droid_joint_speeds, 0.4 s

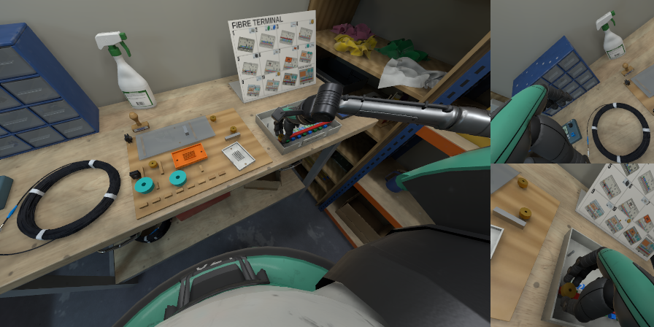R joints 64 81 -76 127 46 -58 60, 441 -273 956, -1 1 -100, 100 -2 -1, 21, tips 14 30 125, 24 64 125, 6 67 125, -9 40 59, -22 40 54. L joints 94 86 -42 117 89 -105 37, 362 378 1301, 0 -1 -100, -99 -16 0, 96, tips 15 12 123, 21 -106 124, 4 -106 125, -13 -107 122, -28 -104 102. Torso joints 319. Base. Head -18 52. Camera 95 -22 1364, 54 -19 -82, -30 -95 2

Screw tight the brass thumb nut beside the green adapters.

[0.01, 0.07, 0.05, -0.42, 1.54, 0.55, -2.57, 0.67, 0.001, -0.013, 0.000, 0.000, 0.012, 0.000, 0.000, 0.010, 0.000, 0.000, 0.000, 0.008, 0.002, -0.003, 0.006, 0.00, 0.00, 0.00, -0.01, 0.00, 0.00, 0.00, 0.00, 0.000, 0.000, 0.000, 0.000, 0.000, 0.000, 0.000, 0.000, 0.000, 0.000, 0.000, 0.000, 0.000, 0.000, 0.000, 0.000, 0.000, 0.000, 0.000, 0.00, 0.00]
